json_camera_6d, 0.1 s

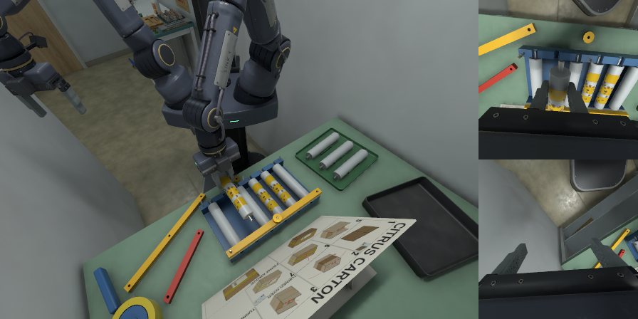R -490 -135 588, 10 62 78, 100 -5 -8, 110. L -42 61 621, 17 72 68, 84 -46 28, 31. Base. Camera 1454, -9 -62 -78
{"right": {"position": [-0.490, -0.135, 0.588], "rotation": [0.009, -0.781, 0.625, 0.995, -0.053, -0.081], "gripper": 0.110}, "left": {"position": [-0.042, 0.061, 0.621], "rotation": [-0.517, -0.519, 0.681, 0.839, -0.464, 0.283], "gripper": 0.031}, "base": [0.000, 0.000, 0.000]}

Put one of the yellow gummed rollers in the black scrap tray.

{"right": {"position": [-0.490, -0.135, 0.587], "rotation": [0.010, -0.780, 0.626, 0.995, -0.052, -0.080], "gripper": 0.110}, "left": {"position": [-0.010, 0.045, 0.612], "rotation": [-0.506, -0.515, 0.692, 0.844, -0.463, 0.272], "gripper": 0.000}, "base": [0.000, 0.000, 0.000]}
